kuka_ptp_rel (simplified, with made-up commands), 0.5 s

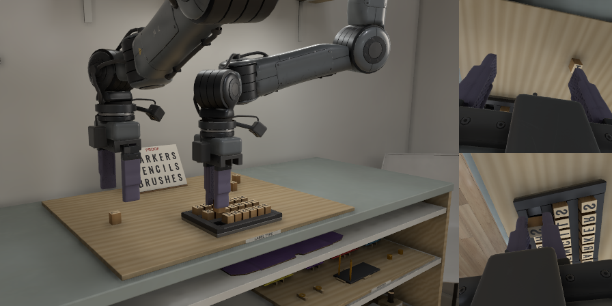R joints 5 9 -72 89 -40 -80 24, 141 65 73, 1 0 -100, 100 -3 1, 19. L joints -34 0 -9 114 30 -79 68, 220 226 104, 0 0 -100, 100 0 0, 94. Torso joints 761. Base. Camera -478 503 296, 79 -59 -17, -60 -80 0

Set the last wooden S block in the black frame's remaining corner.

R: PTP_REL {A1 0.22, A2 -0.17, A3 -0.62, A4 -0.23, A5 -0.51, A6 0.24, A7 -0.73}
R: GRIP(9.1)
L: PTP_REL {A1 -0.02, A2 -0.01, A3 0.06, A4 0.03, A5 -0.03, A6 -0.01, A7 -0.03}
